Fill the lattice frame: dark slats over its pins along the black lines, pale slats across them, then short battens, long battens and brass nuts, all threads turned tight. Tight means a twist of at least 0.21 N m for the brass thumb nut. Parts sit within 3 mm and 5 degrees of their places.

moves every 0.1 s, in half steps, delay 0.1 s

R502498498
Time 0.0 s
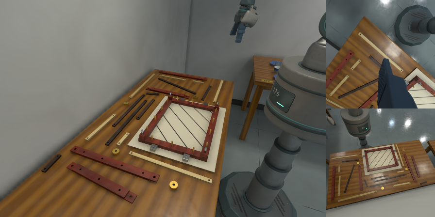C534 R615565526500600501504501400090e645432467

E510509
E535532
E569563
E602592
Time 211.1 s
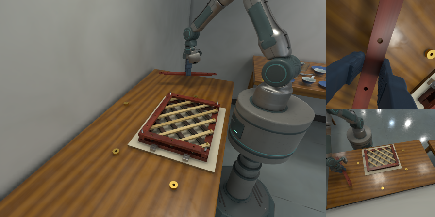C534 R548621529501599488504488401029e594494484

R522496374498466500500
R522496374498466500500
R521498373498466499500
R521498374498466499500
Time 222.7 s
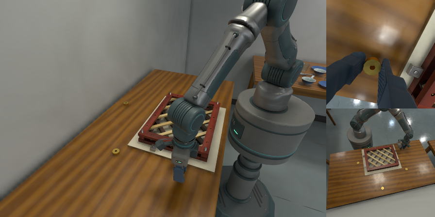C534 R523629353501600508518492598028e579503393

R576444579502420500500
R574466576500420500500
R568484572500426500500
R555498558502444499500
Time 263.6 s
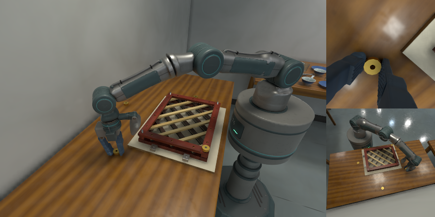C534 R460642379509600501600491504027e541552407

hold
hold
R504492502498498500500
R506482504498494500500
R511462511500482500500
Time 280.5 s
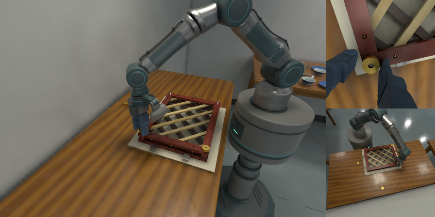C534 R485627392507600494578491438041e558512417

R510498517500386500500
R508498521500386500500
R503498520500388500500
R501496520500388500500
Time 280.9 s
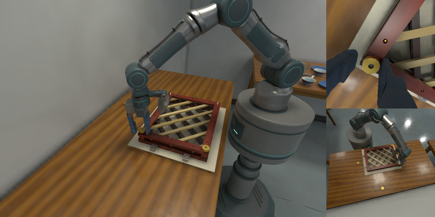C534 R486627395509600500600491502041e558513416

R497496520500388500500
R493498519500386500500
R490498517500386500500
R488498513499390501500
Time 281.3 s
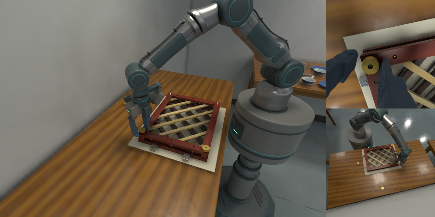C534 R485627399506600508561490578041e558512416

R489496505498410501500
R492496502500434500500
R493496498500464500500
R498498500500486500500
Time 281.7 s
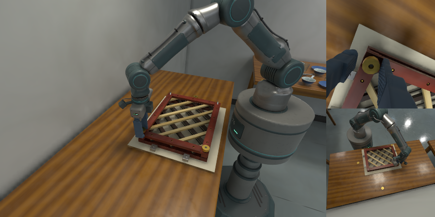C534 R483627399502600510517490598041e559512415

hold
hold
hold
R502496500500500502476
R502496498500504502500
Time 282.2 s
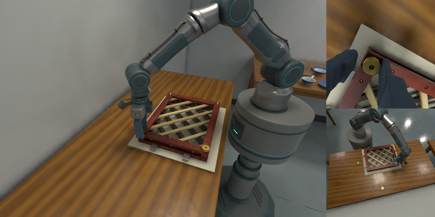C534 R483627399502600510516490598041e559512415

R504498497500522500500
R506498499500546500500
R509498496500576500500
R513498494500600500500
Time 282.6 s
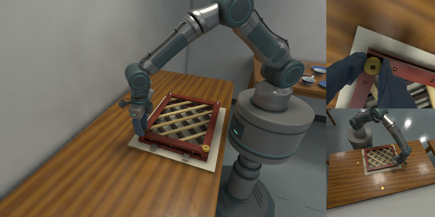C534 R483627398504600509543490590026e558513415

R511498491500612500500
R509498489500614500500
R507498487500612500500
R504498486500614500500
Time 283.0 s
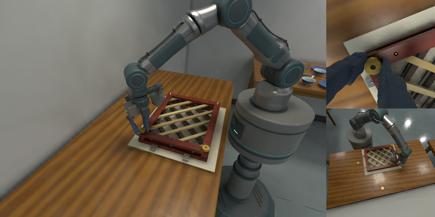C534 R485627396509600503594490534026e557513416

R501498486500614500500
R499498486500614500500
R494498486500612500500
R491498488500612500500
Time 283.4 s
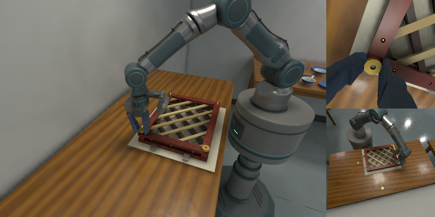C534 R485627394509600497594490466026e557513416

R489498490500612500500
R487498492501614502500
R486498495501614501500
R483498496500612500500
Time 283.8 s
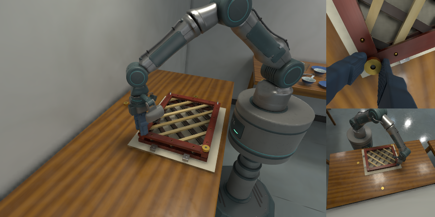C534 R483627392504600492533491406026e558512417

R483498500499612502500
R483498503500614502500
R484498506500614502500
R486498509500612502500
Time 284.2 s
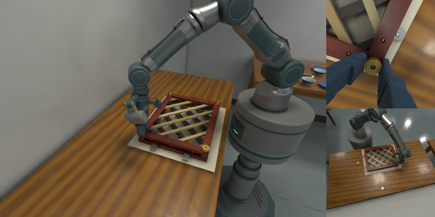C534 R480627392497600491457491410026e559511417

R488498512501612502500
R490498514501612502500
R493498516501614501500
R495498516502614501500
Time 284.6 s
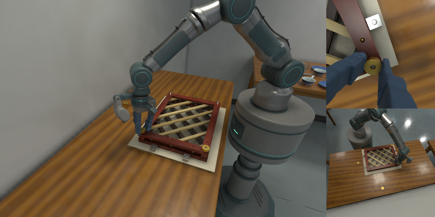C534 R479627394491600496406491466026e560510417

R498498516502612501500
R501498516502612500500
R504498516502614500500
R507498515502610500500
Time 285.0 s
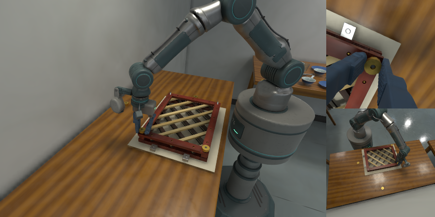C534 R479627396492600504410491543026e560510416

R507498512501592502500
R507498510501568502500
R504498507501538501500
hold
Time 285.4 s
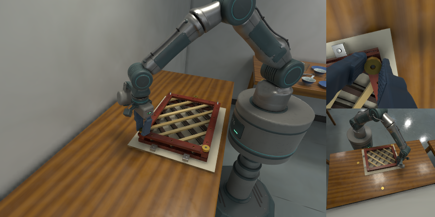C534 R480627398494600507441491581026e560511415

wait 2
R498498506502498501515
R497498508502496501500
R492498507502478501500
R491498506500454500500
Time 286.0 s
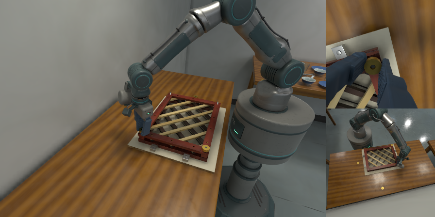C534 R480627398494600507442491581028e559511416

R493498496500422500500
R493496490500400500500
R495496484498390501500
R496496482498388501500
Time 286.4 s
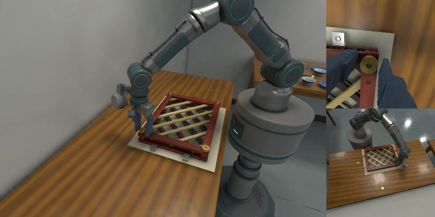C534 R477627397492600504407491536041e559511416

R500498484498386500500
R503498484500386500500
R508498483500388500500
R512496483497388501500
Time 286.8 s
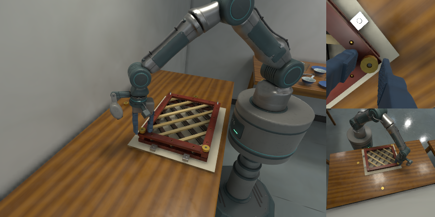C534 R477627394491600498405491469041e559511417

R514496488497386501500
R515496492497386500500
R518498494499386498500
R520498495500388500500
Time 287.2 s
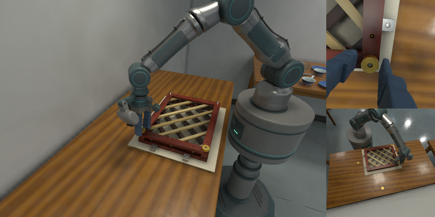C534 R480627391496600491464490407041e559511417

R520498499500388500500
R520496503498386500500
R521498509498386500500
R519496511500386500500
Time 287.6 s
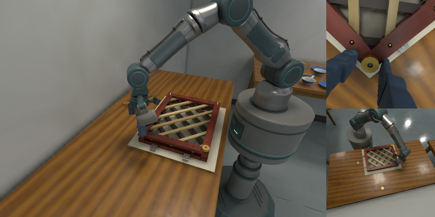C534 R483627390503600491531491405041e558512417

R517496515500388500500
R513496515500388500500
R510498517500388500500
R507498519500386500500
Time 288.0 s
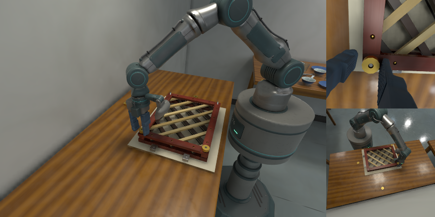C534 R486627393508600496593491463041e558512416

R503498520500386500500
R501498522500386500500
R497498520500388500500
R494496517500388500500
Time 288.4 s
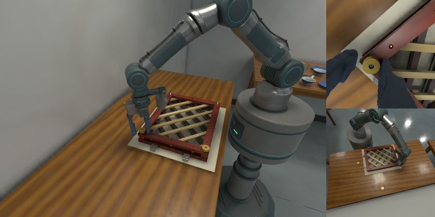C534 R486627397509600504591491540041e558513416

R491496515500388500500
R488498513500390500500
R489498508498408501500
R490498503498432501500
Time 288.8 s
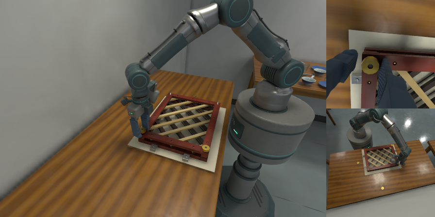C534 R484627399504600509538490592041e558512416

R496496499501464502500
hold
R502496500500498500500
hold
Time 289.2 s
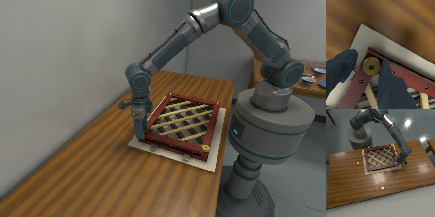C534 R483627399501600510516490598041e559512415

hold
hold
R502498500500502500476
R502498500500504500500
